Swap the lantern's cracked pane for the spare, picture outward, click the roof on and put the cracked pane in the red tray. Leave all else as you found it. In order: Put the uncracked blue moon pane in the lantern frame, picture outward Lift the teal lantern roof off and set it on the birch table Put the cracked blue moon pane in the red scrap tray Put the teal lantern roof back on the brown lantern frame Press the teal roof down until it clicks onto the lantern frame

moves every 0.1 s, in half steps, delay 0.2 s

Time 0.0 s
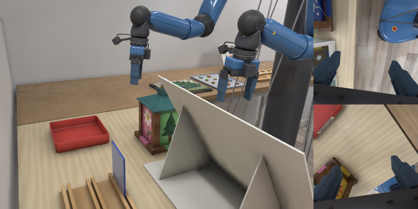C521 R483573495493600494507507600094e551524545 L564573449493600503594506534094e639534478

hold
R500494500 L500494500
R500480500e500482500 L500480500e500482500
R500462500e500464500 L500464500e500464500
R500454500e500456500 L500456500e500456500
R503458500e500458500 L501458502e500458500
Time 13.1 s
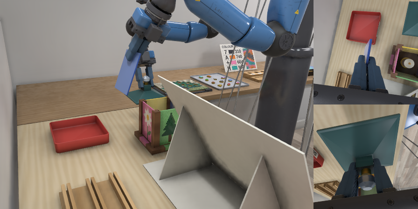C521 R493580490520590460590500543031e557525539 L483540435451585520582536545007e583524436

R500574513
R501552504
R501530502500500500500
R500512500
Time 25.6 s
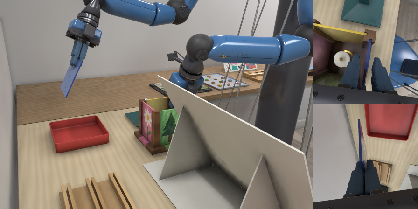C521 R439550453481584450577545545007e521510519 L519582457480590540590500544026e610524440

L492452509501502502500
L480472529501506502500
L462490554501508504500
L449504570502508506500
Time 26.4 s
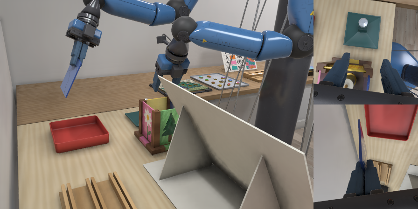C521 R439550453481584450577545545007e521510519 L507573474480589542592503539060e600525438

L457536564499494496500
L462530554500494497500
L473520540499496498500
L485512525
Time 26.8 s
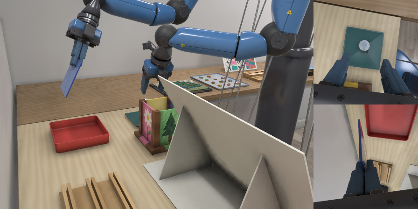C521 R439550454481584450577545545007e521510519 L497581489481590540591500542060e586524442

L493506511500498500500
hold
hold
hold
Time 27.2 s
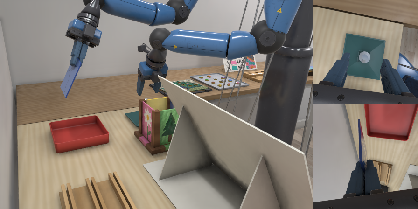C521 R439550454481584450577545545007e521510519 L494583494481590539590500544060e580523444

hold
L498514501500500500490
L498530504
L498548507
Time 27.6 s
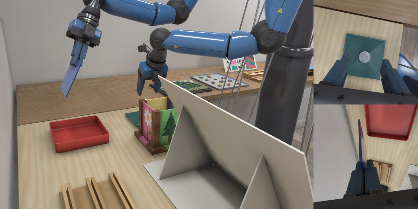C521 R439550453481584450577545545007e521510519 L494584494481590540590500544060e580523444

L496560508
L496558508
L496546508
L498532504
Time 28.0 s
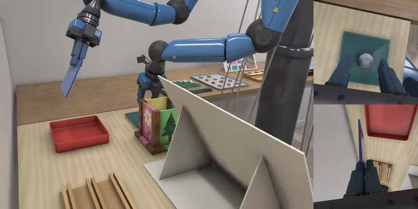C521 R439550453481584450577545545007e521510519 L493595495481590540590499544050e577523446

L500518503
L501508502
hold
hold
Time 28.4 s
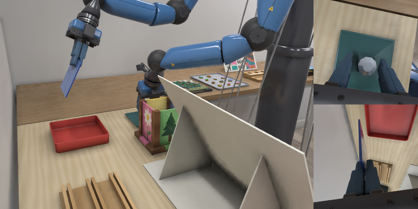C521 R439550454481584450577545545007e521510519 L492602496481590540590499544050e574522447

L500500500500500500460
L500500500500500500460
L500500500500500500460
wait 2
L500498500498500501463
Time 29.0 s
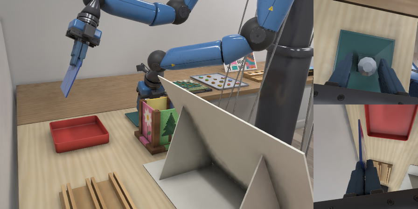C521 R439550454481584450577545545007e521510519 L492602496481590540590499544045e574522447

hold
hold
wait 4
L502480499
L499458496
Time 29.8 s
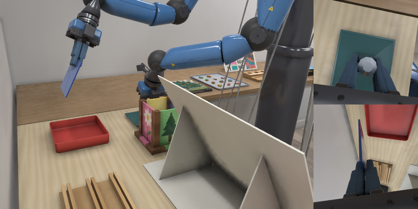C521 R439550453481584450577545545007e521510519 L492602496481590539590500544031e574522447

L487436484500498500500
L475418469500494500500
L465412457503490500500
L458414452506488498500
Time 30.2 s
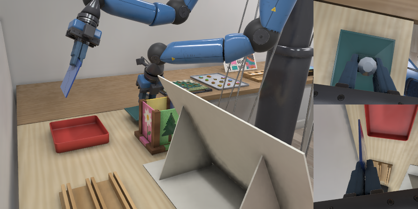C521 R439550454481584450577545545007e521510519 L491593495480590539590500544031e576522446

L460416450509488498500
L468414448508490501500
L492420439504498502500
L521430434498506501500
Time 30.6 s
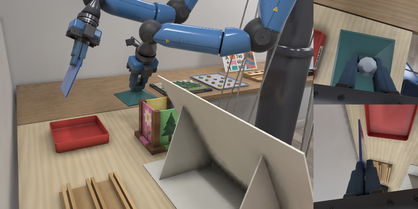C521 R439550453481584450577545545007e521510519 L483574484478589541586498552031e574522444

L548454430493510501500
L570476428492512499500
L580492430493510498500
L579500433496508498500
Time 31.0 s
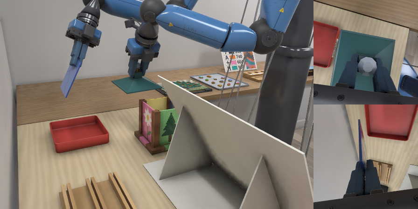C521 R439550454481584450577545545007e521510519 L486560470478589541587499550031e578523440

L571510442
L556518455
L533532473
L512540490
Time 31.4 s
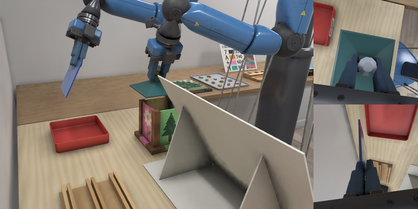C521 R439550453481584450577545545007e521510519 L503559455481590539589500545031e592525439

L503534497
L500520500
hold
hold
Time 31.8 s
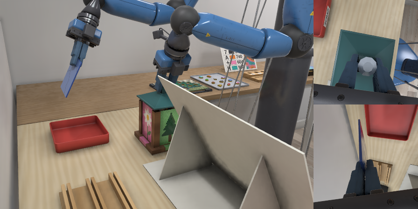C521 R439550453481584450577545545007e521510519 L507567451481590539590500544031e597525439

hold
L501500502500500500515
L500500500500500500509
hold
